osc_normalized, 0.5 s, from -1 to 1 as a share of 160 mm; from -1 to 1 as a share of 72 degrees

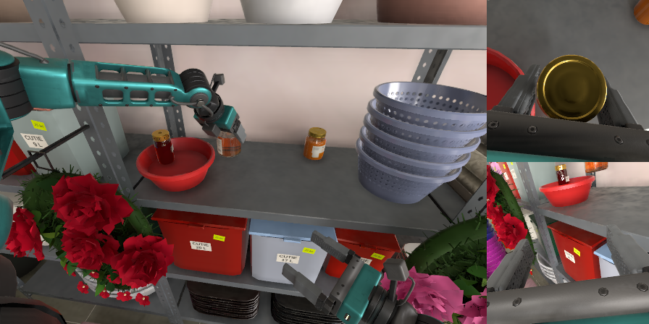R 399 76 957, 23 97 -1, 97 -23 0, 94. L 582 375 1065, 62 4 -78, 7 -100 0, 69. Camera 116 46 1355, 71 43 -56, 52 -85 0

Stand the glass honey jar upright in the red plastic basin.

[0.000, 0.000, 0.000, 0.000, 0.000, 0.000, -1.00, -0.282, 0.521, -0.003, 0.003, -0.005, 0.505, -0.26]
